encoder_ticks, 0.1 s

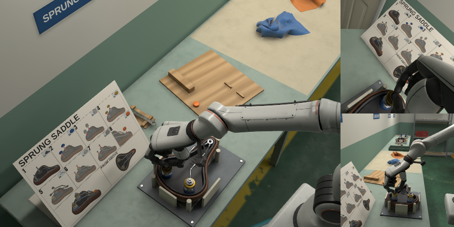R joints -24 -7 123 -1 30 -16, 522 245 118, 3 2 -100, 88 47 3, 0, tips 21 52 154, 28 80 157, 9 63 106, -14 58 94, -30 56 85. Torso joints 371. Base. Camera 9 748 1256, 44 -45 -77, -72 -70 -1
1770,1966,3446,2031,2385,1867,0,21,52,154,28,80,157,9,63,106,-14,58,94,-30,56,85,371,0,0,2048

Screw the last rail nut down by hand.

1770,1966,3447,2031,2384,1868,0,27,54,153,27,77,155,9,63,106,-14,58,94,-30,56,85,371,0,0,2048
